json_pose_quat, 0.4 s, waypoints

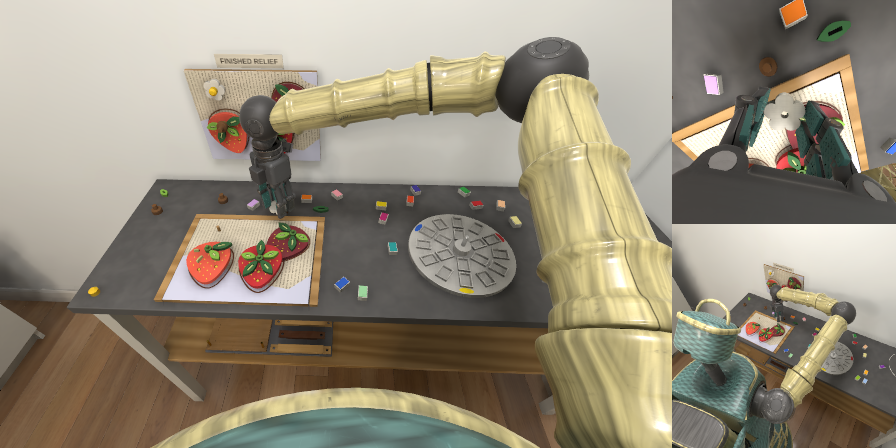R 733 54 80, 0 -1 -100, -77 -64 1, 47. Base. Head -8 46. Camera 130 -12 612, 69 -10 -72, -14 -99 0
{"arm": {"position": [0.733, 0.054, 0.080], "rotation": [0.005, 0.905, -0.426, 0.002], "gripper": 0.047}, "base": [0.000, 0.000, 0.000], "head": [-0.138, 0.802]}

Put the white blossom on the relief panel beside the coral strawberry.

{"arm": {"position": [0.734, 0.166, 0.064], "rotation": [0.002, 0.920, -0.393, 0.003], "gripper": 0.040}}
